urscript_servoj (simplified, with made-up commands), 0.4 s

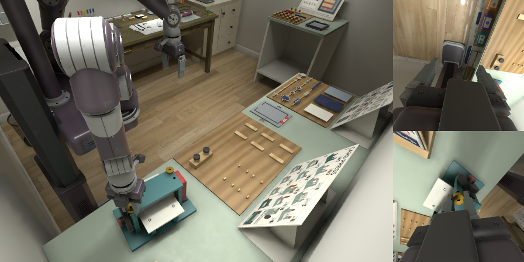R joints 121 27 27 130 -4 -5 26, -60 -393 1005, 1 0 -100, -61 79 -1, 25. L joints -33 13 42 73 0 52 33, 410 -42 1149, 0 0 -100, 0 -100 0, 94. Torso joints 874. Base. Camera -198 -769 1679, 53 49 -69, 71 -70 5
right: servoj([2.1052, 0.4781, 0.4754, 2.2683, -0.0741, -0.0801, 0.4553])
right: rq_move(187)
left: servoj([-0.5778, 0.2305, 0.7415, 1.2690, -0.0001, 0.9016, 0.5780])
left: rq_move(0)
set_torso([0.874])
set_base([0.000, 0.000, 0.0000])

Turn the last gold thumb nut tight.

right: servoj([2.1060, 0.4681, 0.4767, 2.2761, -0.1545, -0.0877, 0.4134])
right: rq_move(154)
left: servoj([-0.5768, 0.2272, 0.7433, 1.2723, -0.0002, 0.8993, 0.5769])
set_base([0.000, 0.000, 0.0006])
